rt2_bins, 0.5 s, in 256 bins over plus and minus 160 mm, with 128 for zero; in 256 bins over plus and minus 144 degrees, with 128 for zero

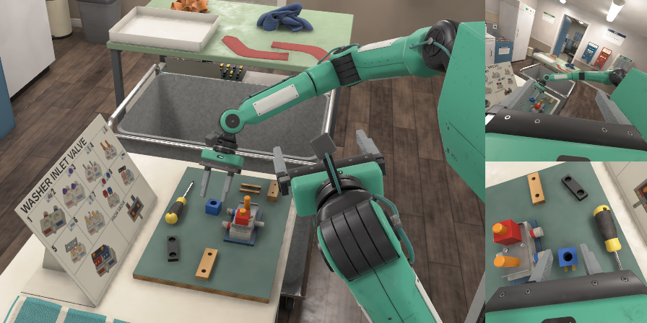R 569 -443 75, 32 53 -78, 85 -52 0, 49. L 518 123 595, -14 -99 -7, -97 12 21, 110. Base. Camera 786 742 1028, -20 -80 -57, -98 22 4

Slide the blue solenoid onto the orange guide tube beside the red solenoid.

0 127 127 109 128 128 128 141 128 128 128 128 128 128 0 128 128 128
